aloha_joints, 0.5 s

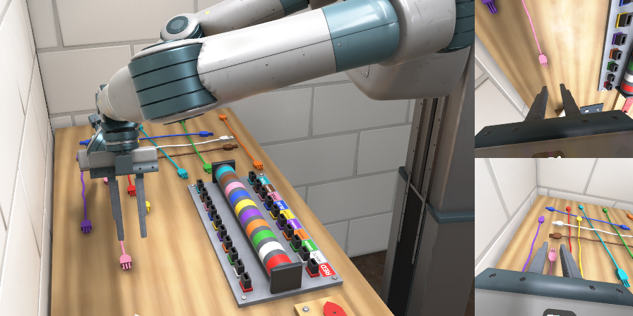R joints 70 5 -115 56 50 -99 -39, 710 -239 58, 19 -80 -57, -97 -23 0, 32. L joints 83 19 -111 89 80 -88 -9, 598 155 111, -5 36 -93, -99 -12 0, 32. Torso joints 893. Base. Camera 461 999 710, -8 -88 -46, -100 9 -1
[1.454, 0.325, -1.930, 1.553, 1.392, -1.541, -0.165, 0.25, 1.230, 0.089, -2.008, 0.971, 0.867, -1.730, -0.681, 0.25, 0.893, 0.000, 0.000, 0.000]

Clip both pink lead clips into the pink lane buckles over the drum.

[1.454, 0.325, -1.931, 1.552, 1.392, -1.541, -0.165, 0.25, 1.164, 0.054, -2.018, 0.856, 0.833, -1.664, -0.692, 0.25, 0.893, 0.000, 0.000, 0.000]
